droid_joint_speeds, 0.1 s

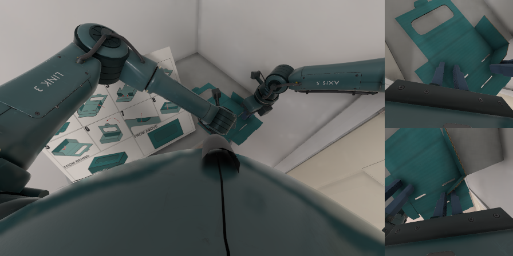R joints 92 33 -123 90 -90 46 23, 506 -155 829, 13 15 -98, 56 -83 -5, 12. L joints 84 0 -124 91 -139 66 114, 481 -41 817, 60 -2 -80, -3 -100 1, 22. Torso joints 417. Base. Head 7 57. Camera 97 9 1331, 54 7 -84, 12 -99 0

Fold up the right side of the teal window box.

[-0.04, -0.19, 0.08, -0.17, 0.06, 0.06, 0.02, 1.00, 0.00, 0.00, 0.00, 0.00, 0.00, 0.00, 0.00, 0.80, 0.000, 0.000, 0.000, 0.00, 0.00, 0.00]
